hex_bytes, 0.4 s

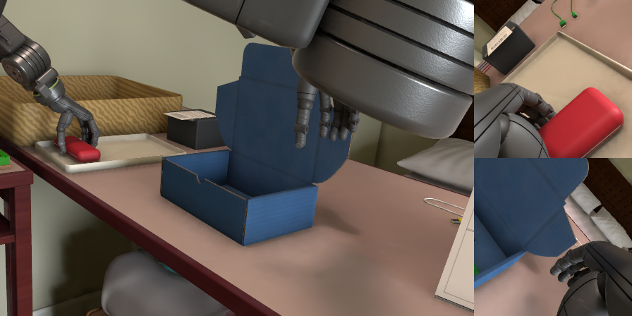R 116 139 643, 0 100 0, 57 0 82, 66, tips 13 0 104, 17 78 105, 3 79 105, -11 79 102, -23 80 90. L -316 303 1049, 3 100 -5, -79 0 -61, 47, tips 13 -9 105, 18 -69 105, 3 -69 105, -11 -68 102, -23 -68 92. Base. Camera 1124, 3 27 96, 100 -10 0

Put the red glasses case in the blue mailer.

8008008008008008002E180080080080080080080080080080080080080080080081D7FB5D58008008009917EC7FD7FF800800800800800800800800800800800800800800800
